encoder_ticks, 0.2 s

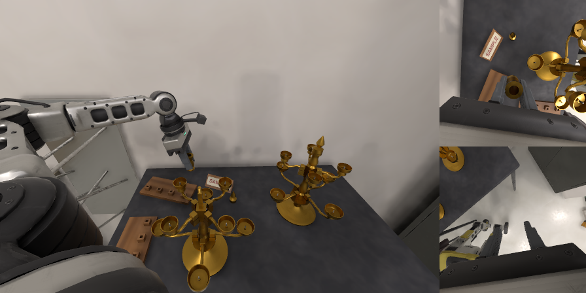R joints 146 77 -116 125 111 -97 28, 334 -299 368, 18 7 -98, 34 -94 0, 47. L joints 91 94 -92 108 98 -77 -38, 367 429 210, 17 -19 -97, -78 -62 -1, 26. Torso joints 464. Base. Head 42 33. Camera 106 60 558, 62 56 -54, 67 -74 0
3714,2928,723,3476,3312,949,2367,47,3084,3119,998,3281,3166,1174,1612,26,464,0,0,2048,2526,2422

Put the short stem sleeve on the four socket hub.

3716,2927,726,3473,3315,946,2367,47,3114,3112,1024,3318,3217,1092,1465,0,462,0,0,2048,2525,2422
